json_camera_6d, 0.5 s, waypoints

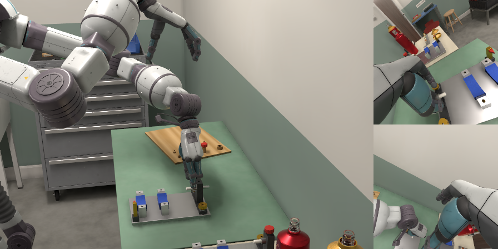R -45 -219 1550, 1 93 37, 100 -2 3, 119, tips 21 -14 152, 30 130 154, 6 130 155. L 14 183 1661, 4 92 39, -26 -36 89, 21, tips 21 -29 153, 22 -87 155, 9 -55 93. Camera 892, -2 -93 -37
{"right": {"position": [-0.045, -0.219, 1.550], "rotation": [-0.034, -0.372, 0.928, 0.999, -0.024, 0.027], "gripper": 0.119, "thumb": [0.021, -0.014, 0.152], "index": [0.030, 0.130, 0.154], "middle": [0.006, 0.130, 0.155]}, "left": {"position": [0.014, 0.183, 1.661], "rotation": [-0.965, 0.134, -0.225, -0.260, -0.364, 0.894], "gripper": 0.021, "thumb": [0.021, -0.029, 0.153], "index": [0.022, -0.087, 0.155], "middle": [0.009, -0.055, 0.093]}}

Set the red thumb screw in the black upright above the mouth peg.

{"right": {"position": [-0.046, -0.221, 1.550], "rotation": [-0.034, -0.370, 0.928, 0.999, -0.027, 0.026], "gripper": 0.119, "thumb": [0.021, -0.014, 0.152], "index": [0.030, 0.130, 0.154], "middle": [0.006, 0.130, 0.155]}, "left": {"position": [0.019, 0.093, 1.660], "rotation": [-0.874, 0.210, -0.439, -0.485, -0.322, 0.813], "gripper": 0.022, "thumb": [0.021, -0.029, 0.153], "index": [0.022, -0.087, 0.155], "middle": [0.009, -0.055, 0.093]}}
